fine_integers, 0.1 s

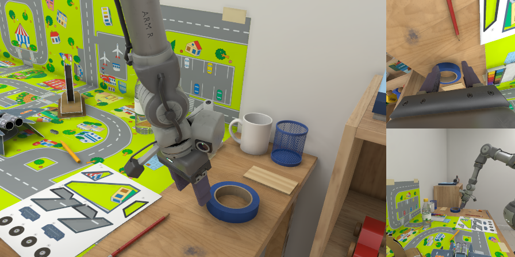R 482 -248 67, 35 -9 -93, 26 97 0, 52. Camera -15 -534 483, 77 46 -44, 53 -84 6
48170,-24816,6658,3630,27534,-677,5225

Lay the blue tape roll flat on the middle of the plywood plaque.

49034,-24912,6621,3627,27556,-670,5225
